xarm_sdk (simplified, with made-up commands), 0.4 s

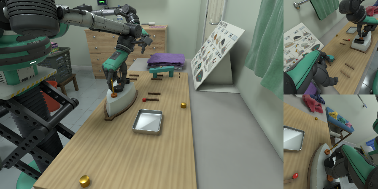R 445 3 88, -1 -1 -100, -50 -87 1, 18, tips 15 25 124, 15 70 125, 6 45 63, -10 43 56, -22 42 51. L 452 312 155, -12 -23 -97, -87 49 -1, 39, tips 15 -10 124, 15 -84 125, 6 -43 74, -10 -40 66, -21 -39 59. Base. Camera 669 -533 364, -21 85 -48, 98 21 -4
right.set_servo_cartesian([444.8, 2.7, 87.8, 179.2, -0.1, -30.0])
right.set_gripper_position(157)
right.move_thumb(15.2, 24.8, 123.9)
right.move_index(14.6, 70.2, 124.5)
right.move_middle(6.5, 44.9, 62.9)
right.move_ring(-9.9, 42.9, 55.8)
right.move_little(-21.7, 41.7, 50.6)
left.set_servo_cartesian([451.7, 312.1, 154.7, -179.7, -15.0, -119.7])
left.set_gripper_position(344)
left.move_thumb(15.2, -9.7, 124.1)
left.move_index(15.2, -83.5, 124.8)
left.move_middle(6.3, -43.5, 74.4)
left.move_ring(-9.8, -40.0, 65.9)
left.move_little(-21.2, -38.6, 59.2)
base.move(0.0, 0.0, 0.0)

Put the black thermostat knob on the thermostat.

right.set_servo_cartesian([444.5, 2.0, 89.8, 179.2, -0.1, -30.0])
right.set_gripper_position(171)
right.move_thumb(15.3, 23.8, 123.9)
right.move_index(14.7, 71.2, 124.5)
right.move_middle(6.5, 44.9, 62.8)
right.move_ring(-10.0, 43.2, 55.7)
right.move_little(-21.3, 41.8, 50.5)
left.set_servo_cartesian([451.9, 312.1, 154.7, -179.7, -15.0, -119.7])
left.set_gripper_position(348)
left.move_thumb(15.4, -9.5, 124.1)
left.move_index(15.2, -83.4, 124.8)
left.move_middle(6.3, -43.5, 74.0)
left.move_ring(-9.9, -40.2, 65.5)
left.move_little(-20.9, -38.6, 59.2)
base.move(0.0, 0.1, 0.0)
